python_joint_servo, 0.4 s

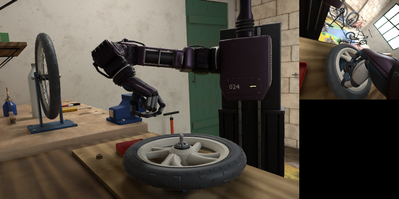R joints 105 53 -107 84 136 -80 -84, 471 -202 146, -1 0 -100, -32 95 0, 19, tips 14 18 91, 14 60 92, 5 38 53, -9 35 47, -18 35 43. Torso joints 636. Base. Camera 1036 119 278, -87 -48 -12, -48 88 -6
arm.servo_j([1.826, 0.923, -1.876, 1.470, 2.378, -1.392, -1.462])
arm.gripper.move(0.019)
arm.move_thumb(0.014, 0.018, 0.091)
arm.move_index(0.014, 0.060, 0.092)
arm.move_middle(0.005, 0.038, 0.053)
arm.move_ring(-0.009, 0.035, 0.047)
arm.move_little(-0.018, 0.035, 0.043)
torso.move(0.636)
base.move(0.000, 0.000, 0.000)

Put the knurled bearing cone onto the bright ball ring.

arm.servo_j([1.875, 0.581, -2.044, 1.286, 2.560, -1.415, -1.707])
arm.gripper.move(0.003)
arm.move_thumb(0.014, 0.024, 0.089)
arm.move_index(0.015, 0.052, 0.089)
arm.move_little(-0.018, 0.034, 0.043)
